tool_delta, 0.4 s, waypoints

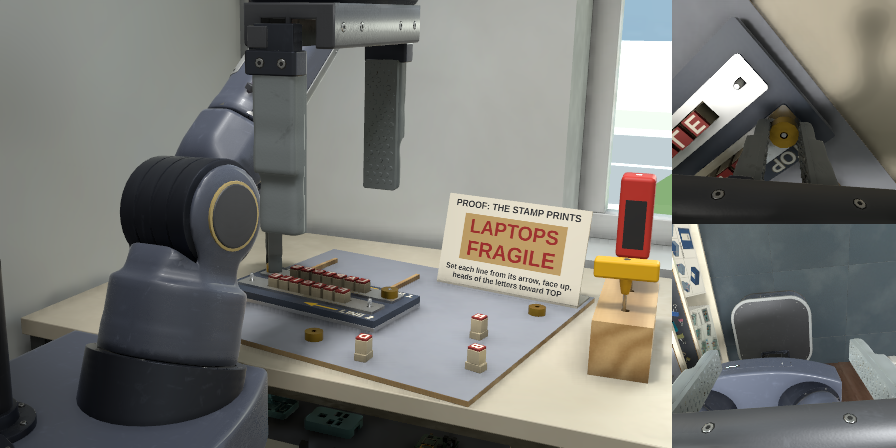R 2 89 449, 0 100 0, -43 0 -90, 110. L -94 381 1301, 1 100 -1, -18 1 98, 23. Base. Camera 427, 0 24 97, 100 -1 0

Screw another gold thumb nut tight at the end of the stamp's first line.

R500500500500500500500 L500500501500500613490
